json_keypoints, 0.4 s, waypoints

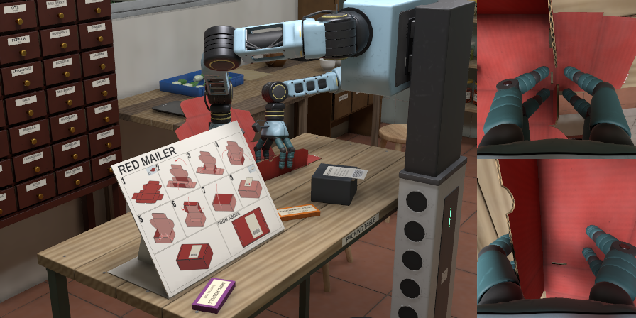R 396 -2 30, -14 23 -96, 97 -16 -18, 80, tips 18 -48 131, 19 48 131, -19 48 131, -19 -48 131. L 480 153 57, 0 0 -100, 18 98 0, 18, tips 19 17 131, 19 -17 131, -19 -17 131, -19 17 131. Base. Camera -692 1664 739, 56 -76 -33, -81 -59 -1
{"right": {"points": [412.8, -29.8, 145.6, 347.4, 5.8, 39.1, 443.9, -10.4, 21.0], "thumb": [18.3, -47.9, 131.3], "index": [18.6, 47.8, 131.1], "middle": [-18.6, 48.3, 131.0], "ring": [-18.6, -47.8, 131.1]}, "left": {"points": [480.2, 153.2, 176.7, 483.3, 172.2, 56.8, 476.4, 134.5, 56.7], "thumb": [18.9, 17.3, 131.1], "index": [18.6, -17.2, 131.3], "middle": [-18.6, -17.3, 131.3], "ring": [-18.6, 17.2, 131.2]}, "base": [0.0, 0.0, 0.000]}

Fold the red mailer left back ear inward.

{"right": {"points": [415.1, -31.0, 134.5, 345.4, 5.9, 31.4, 440.8, -9.4, 9.1], "thumb": [19.3, -46.9, 131.3], "index": [18.6, 48.2, 131.1], "middle": [-18.6, 46.5, 132.8], "ring": [-18.6, -48.7, 131.1]}, "left": {"points": [469.5, 155.1, 171.4, 470.9, 165.9, 51.4, 467.0, 144.3, 51.4], "thumb": [18.9, 8.5, 131.1], "index": [18.6, -8.7, 131.2], "middle": [-18.6, -9.0, 131.3], "ring": [-18.6, 8.7, 131.2]}}
